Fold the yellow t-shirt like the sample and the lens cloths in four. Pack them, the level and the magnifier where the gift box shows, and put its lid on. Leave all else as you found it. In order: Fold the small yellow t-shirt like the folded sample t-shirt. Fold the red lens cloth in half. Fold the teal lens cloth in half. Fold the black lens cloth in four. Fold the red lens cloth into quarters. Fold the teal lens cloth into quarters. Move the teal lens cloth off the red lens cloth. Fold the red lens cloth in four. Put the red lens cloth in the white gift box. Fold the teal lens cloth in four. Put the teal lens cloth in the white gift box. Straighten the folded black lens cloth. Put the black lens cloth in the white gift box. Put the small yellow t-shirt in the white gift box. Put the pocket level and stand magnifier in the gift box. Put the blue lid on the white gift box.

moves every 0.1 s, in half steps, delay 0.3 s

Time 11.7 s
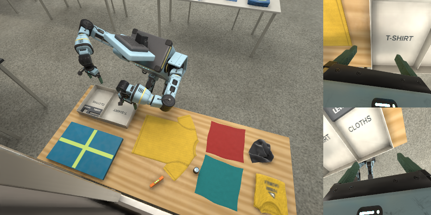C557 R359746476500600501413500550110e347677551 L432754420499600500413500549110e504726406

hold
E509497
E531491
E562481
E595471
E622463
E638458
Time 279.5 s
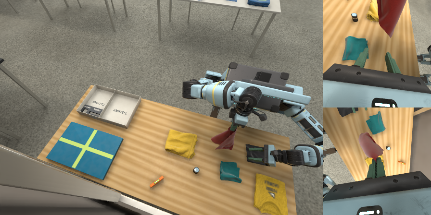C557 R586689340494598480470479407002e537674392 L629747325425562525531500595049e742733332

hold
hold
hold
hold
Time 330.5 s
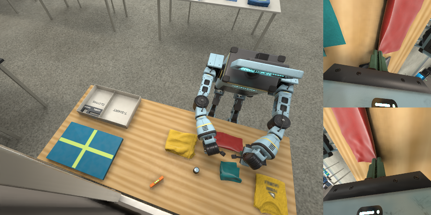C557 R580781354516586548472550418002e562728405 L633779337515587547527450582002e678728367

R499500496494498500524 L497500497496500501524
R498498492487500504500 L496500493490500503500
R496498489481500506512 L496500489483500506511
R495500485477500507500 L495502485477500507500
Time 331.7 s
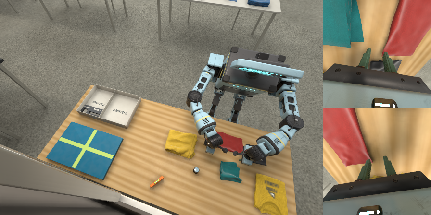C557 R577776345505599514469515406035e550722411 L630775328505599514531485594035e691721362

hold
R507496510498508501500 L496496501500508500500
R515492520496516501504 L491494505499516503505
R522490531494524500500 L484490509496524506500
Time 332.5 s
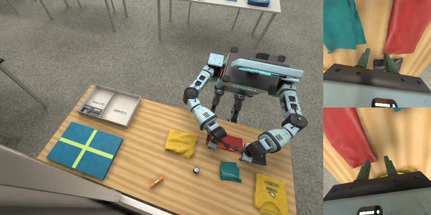C557 R581772349504600505456507410039e544719414 L626770329502600508544492589040e693718362

R532486540494534500500e482486516 L478488511496534508500
R531492532497534499500e490492509 L480494515498532507500
R533498523499534498504e499494503 L481498519501534504500
R531500517497534499500 L481500519503534501500
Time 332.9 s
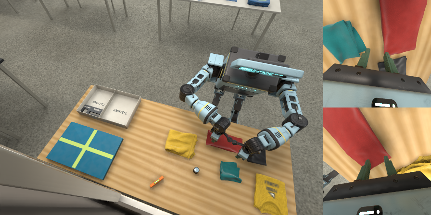C557 R589768359504600497435500424038e538717420 L622767331498600505566498575040e693717362

R531502519497534499500 L481502519504534501500
R530502520499534496497 L481502519504534501500
R531498519499534496500 L483500518503534501500
R531500519499536498500 L483500518503534501500
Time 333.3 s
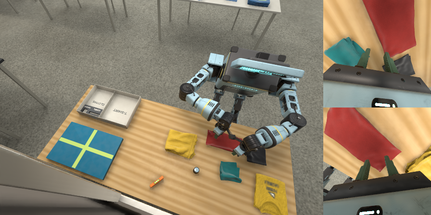C557 R596768364503600494417499444042e537715420 L618767335497600506583499556040e691716363

R531500517497534499500 L482500516503534503500
R528502514497534499500e510490493 L482502516503534503500
R525504511497534499500 L482504516503534501500e483498507
R521508506500534500500 L486508515502534499500e482496508
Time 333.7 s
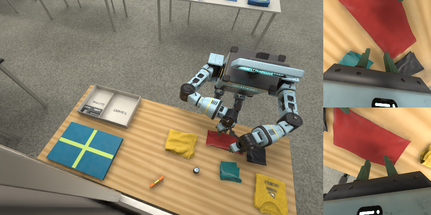C557 R603768368503600491405500468039e538715419 L614767339498600509595499532040e687718364

R518510498500534500500 L485508513502534499500
R518512496498534501500 L485514513504534501500
R518512496498534501500 L485512513504534501500
R518512498498534501500 L488512514502534499500
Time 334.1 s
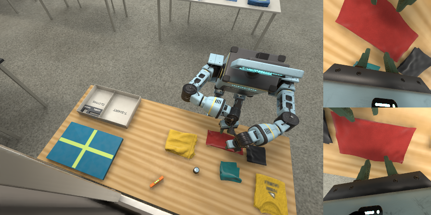C557 R608769370501599489400500493039e541713417 L610768342500599511600499507040e682718365

R516510499497534499500 L487510513502534499500
R512508498497528499500 L489508510502528499500
R508506499500520500500 L492506507501518502500
R506504500500510500500 L497504503501510502500
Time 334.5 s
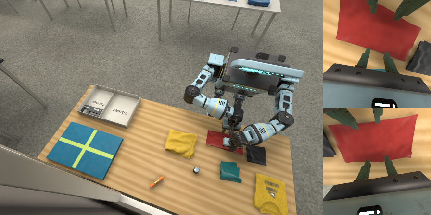C557 R612772369497599487402500519039e545714414 L607771345503599513598499480040e678720367

hold
R500500500
hold
R500502500 L500502500
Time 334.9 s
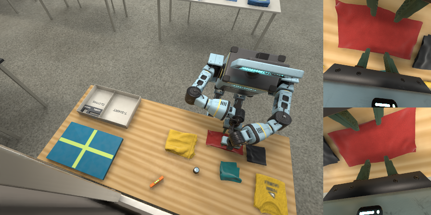C557 R613773369496599487405500532039e547715413 L606772346504599514595500468040e675721368

R501512502 L501512502
R501526504 L501524504499498498500
R499532504 L502530506
R499528504 L501528504
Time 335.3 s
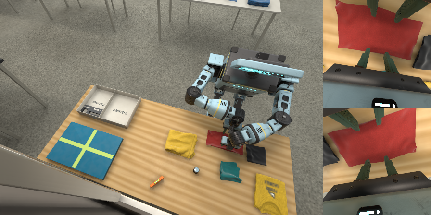C557 R613774369496599487405500531039e547715413 L606773347504599514595500468040e675722368

R501516504 L501518502
hold
hold
R500500500
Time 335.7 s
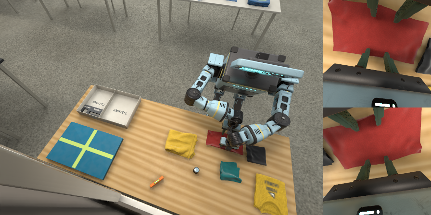C557 R613779370496599487405500531039e547718413 L606778347505599513595499469040e675724368

R500502500 L500502500
R500510500501500502500 L500508500e504496501
R500518500 L502516499499500503500
R499522498e505506496 L501518497
R499522498498500501500e500504500 L500520500
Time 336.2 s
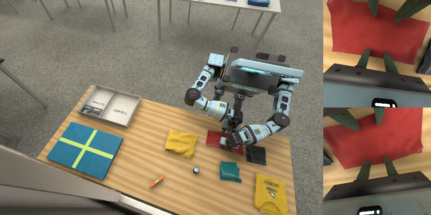C557 R613780370496599487405500531039e547719413 L606779348505599513595499469040e675725368

R500514500
hold
hold
hold
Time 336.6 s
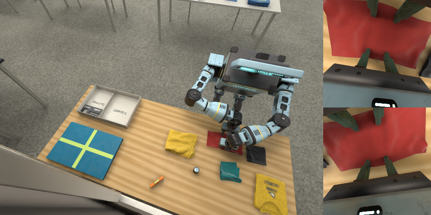C557 R614784370495599486405500531039e547720412 L606782347504599513595500469040e676725368

R500504500
R500504500500500500490 L500502500500502500490
R500504500500500500490 L500502500500502500490
R500504500502500499490
R500504500502500499503 L500502500502500499503
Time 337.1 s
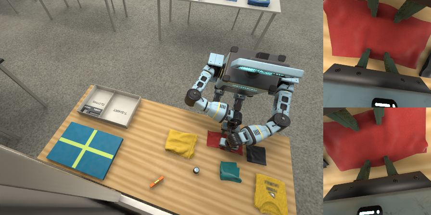C557 R614784370495599486405500531039e547720412 L606782347504599513595500469039e676725368

hold
hold
hold
R498504501500500500490 L500504500500500500490
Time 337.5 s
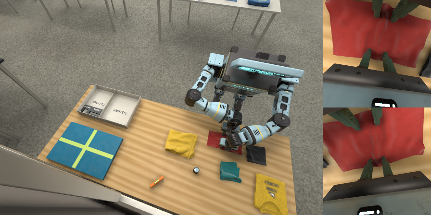C557 R614784370495599487405500531032e548720412 L606782347504599513595500468033e676726368

R498504501500500500490 L500504500500500500490
R498504501500500500494
R500504500500500500503 L500504500499500498503
R500504500500500500494 L500504500499500498495
L500502500500500500500
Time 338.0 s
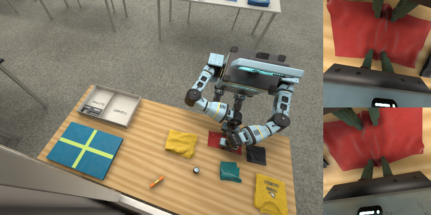C557 R614784370495599486405500531023e547720412 L606782348504599513595501468023e676726368

hold
L501504497
R498504501500500500492 L501504497500500500493
hold
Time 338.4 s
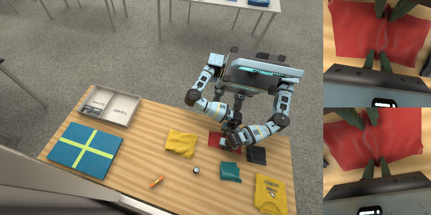C557 R614784370495599486405500531018e547720412 L606782348504599513595500468019e676726368

hold
hold
R500504500501500502496 L500504500500500500495
hold
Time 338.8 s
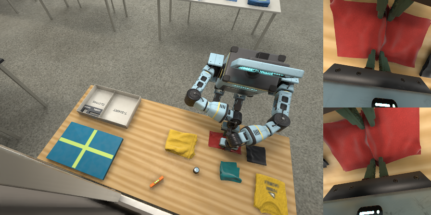C557 R614784370495599486405500531011e547720412 L606782347504599513595501468012e676726368

R500504500502500499500
hold
hold
hold
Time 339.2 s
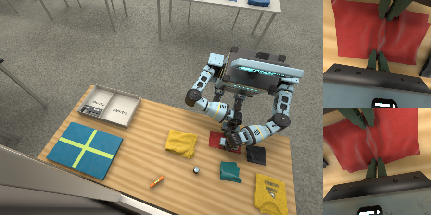C557 R614784370495599487405499531006e548720412 L606782348504599513595501468008e676726368

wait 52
R500492500 L500492500
R500476500 L499478498
R500456500 L499460498
R501442502 L500446500
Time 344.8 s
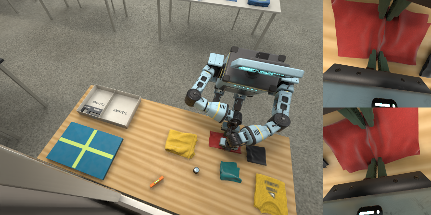C557 R614784370495599487405499531006e548720412 L606782348504599513595501468007e676726368

R501438502500496500500 L503440501500496500500
R501438504500494500500e499464504 L506440500499492498500
R501440504500490500500e497460505 L508440499500490500500e510466497
R500440506500488500500 L509440501500488500500e510460499
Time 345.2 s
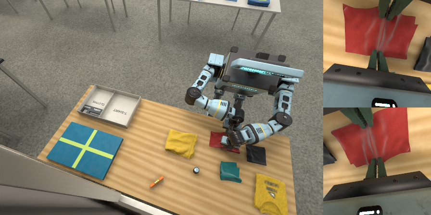C557 R614774370495599487405500531006e547716413 L606773348504599513595500469005e676722368

R499438504500486500500 L511438501500486500495
R500442506500486500500 L511442503500486500500
R497452505500480500500 L514452504500480500500
R496460506500472500500 L520460508500472500500
